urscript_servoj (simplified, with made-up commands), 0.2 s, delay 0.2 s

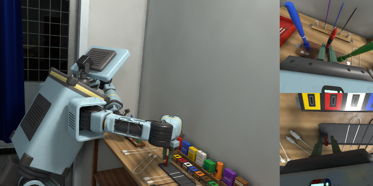R joints 120 61 -100 105 -92 81 -142, 496 -340 49, 0 0 -100, 10 -100 0, 28. L joints 135 7 -126 118 37 -83 130, 527 34 77, 83 4 -56, 5 -100 -1, 9. Torso joints 377. Base. Camera -399 -1254 678, 58 79 -21, 82 -57 9
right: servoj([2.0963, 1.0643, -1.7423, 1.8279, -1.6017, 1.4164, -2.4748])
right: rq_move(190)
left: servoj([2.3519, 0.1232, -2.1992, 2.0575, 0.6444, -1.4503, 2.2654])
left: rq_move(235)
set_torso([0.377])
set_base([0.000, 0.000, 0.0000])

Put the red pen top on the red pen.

right: servoj([2.0914, 1.0634, -1.7433, 1.8265, -1.6052, 1.4110, -2.4749])
right: rq_move(255)
left: servoj([2.3506, 0.1233, -2.2003, 2.0553, 0.6444, -1.4475, 2.2645])
left: rq_move(255)
set_base([0.000, 0.000, 0.0001])
